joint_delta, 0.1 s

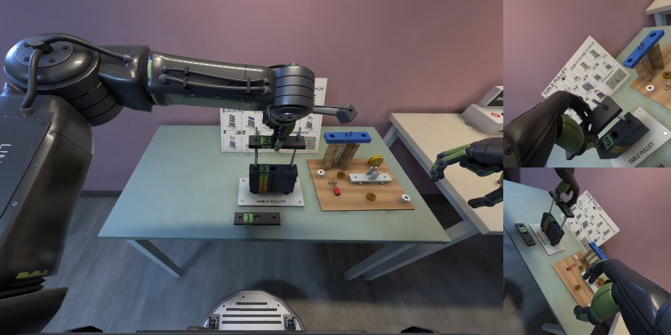R joints 106 108 -79 126 105 -77 -4, 310 -399 283, 0 1 -100, 91 41 1, 52, tips 15 13 124, 24 80 125, 7 81 125, -10 40 66, -21 39 60. L joints 108 6 -97 96 66 -83 82, 489 -74 253, 9 10 -99, -98 16 -7, 34, tips 15 -20 124, 24 -71 125, 6 -68 126, -10 -43 56, -22 -42 51. Torso joints 336. Base. Head 0 49. Camera 99 -3 582, 66 0 -75, 0 -100 0

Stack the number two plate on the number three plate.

R500501500500500501500499t500499500i500500500m500501500r500500499l500500500 L470495465514461521536485t502470491i499511497m499518492r500500500l500500500 B500500500
